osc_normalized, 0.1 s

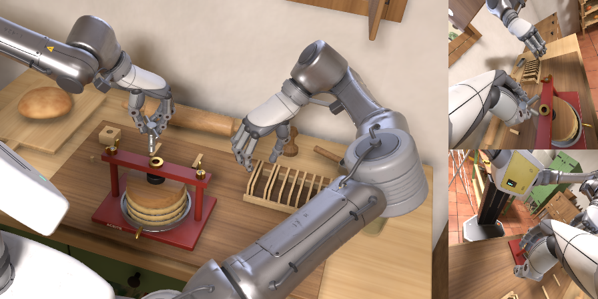R 600 -220 222, 0 2 -100, -68 73 2, 43, tips 14 21 134, 25 81 135, 6 81 135, -11 81 131. L 581 21 249, 1 0 -100, -62 79 -1, 15, tips 16 -34 134, 25 -63 136, 6 -66 136, -12 -59 130. Base. Camera -257 -379 929, 75 21 -62, 33 -94 7

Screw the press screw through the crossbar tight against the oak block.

[0.005, -0.006, -0.005, -0.002, 0.004, 0.009, 0.17, 0.000, 0.000, 0.000, 0.000, 0.000, 0.000, 0.000, 0.000, 0.000, 0.000, 0.000, 0.000, -0.016, -0.019, -0.004, 0.005, 0.000, 0.024, 1.00, -0.006, 0.000, 0.000, 0.000, 0.000, 0.000, 0.000, 0.000, 0.000, 0.000, 0.000, 0.000, 0.000, 0.000, 0.000]
